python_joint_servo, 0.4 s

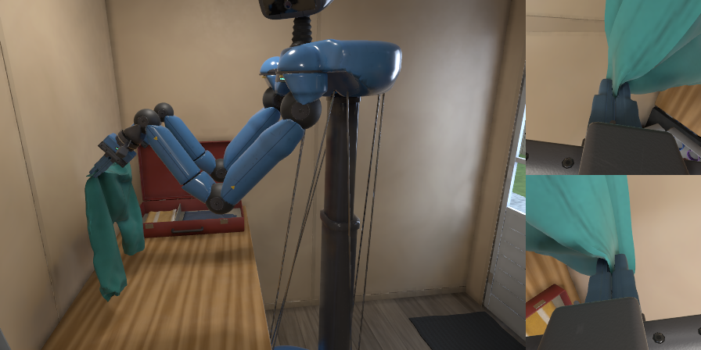R joints 0 34 112 0 -98 -90, 690 -215 517, 75 0 -66, 66 0 75, 5. L joints -15 36 109 -11 -97 -81, 690 97 519, 75 -1 -66, -66 -1 -75, 5. Torso joints 837. Base. Camera 297 1166 785, -11 -96 -27, -99 12 -2
right.servo_j([-0.001, 0.598, 1.954, -0.002, -1.703, -1.571])
right.gripper.move(0.005)
left.servo_j([-0.259, 0.630, 1.895, -0.189, -1.690, -1.412])
left.gripper.move(0.005)
torso.move(0.837)
base.move(0.000, 0.000, 0.000)

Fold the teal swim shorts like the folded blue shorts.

right.servo_j([-0.001, 0.596, 1.957, -0.003, -1.702, -1.569])
right.gripper.move(0.000)
left.servo_j([-0.260, 0.628, 1.899, -0.190, -1.689, -1.413])
left.gripper.move(0.000)
